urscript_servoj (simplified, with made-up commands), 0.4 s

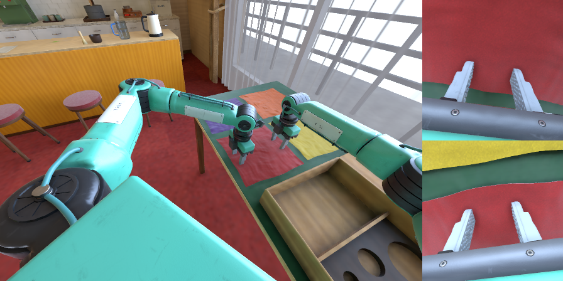R joints 84 0 -92 54 -94 85 -93, 703 58 13, 0 0 -100, -55 -84 0, 50. L joints 84 44 -94 112 82 -84 36, 524 176 13, 1 0 -100, -55 -83 0, 50. Torso joints 540. Base. Camera 122 46 533, 58 39 -72, 55 -83 0
right: servoj([1.4659, -0.0013, -1.6035, 0.9409, -1.6426, 1.4807, -1.6161])
right: rq_move(139)
left: servoj([1.4630, 0.7632, -1.6468, 1.9635, 1.4330, -1.4578, 0.6284])
left: rq_move(139)
set_torso([0.540])
set_base([0.000, 0.000, 0.0000])

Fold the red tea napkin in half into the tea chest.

right: servoj([1.4625, -0.0046, -1.6050, 0.9309, -1.6430, 1.4786, -1.6230])
right: rq_move(158)
left: servoj([1.4588, 0.7631, -1.6482, 1.9600, 1.4309, -1.4545, 0.6341])
left: rq_move(158)
set_base([0.000, 0.000, 0.0001])
